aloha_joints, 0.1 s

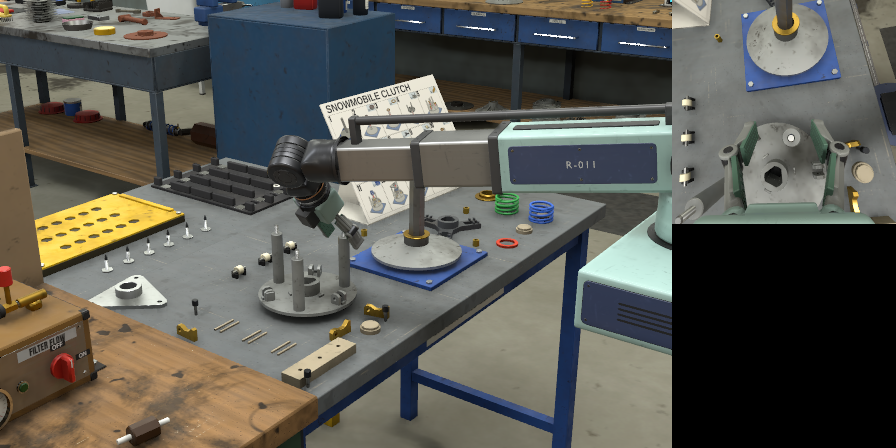R joints -15 83 110 118 -35 -94 -67, 705 44 123, -1 -60 -80, -99 9 -5, 65. Torso joints 701. Base. Camera -334 1342 795, 59 -72 -36, -78 -62 -2
[-0.266, 1.447, 0.110, 0.118, -0.608, -1.641, -1.178, 0.68, 0.701, 0.000, 0.000, 0.000]

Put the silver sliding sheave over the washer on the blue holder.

[-0.297, 1.454, 0.149, 0.157, -0.493, -1.818, -0.948, 0.68, 0.701, 0.000, 0.000, 0.000]
